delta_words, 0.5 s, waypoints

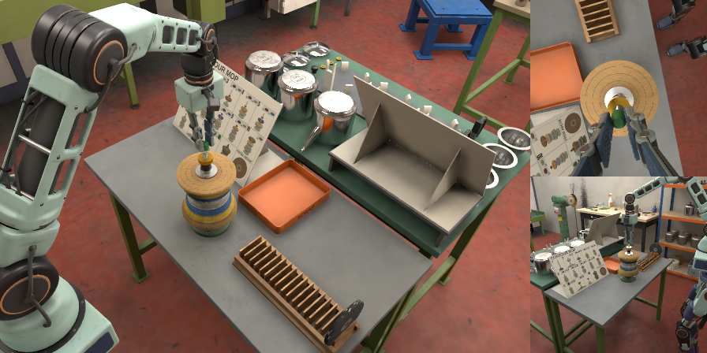R -125 724 830, 0 100 0, -73 0 -69, 20. Base. Camera 1046, 3 71 70, 100 -4 0

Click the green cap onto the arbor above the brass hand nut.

R down 20 near 1 close 8 B500500500
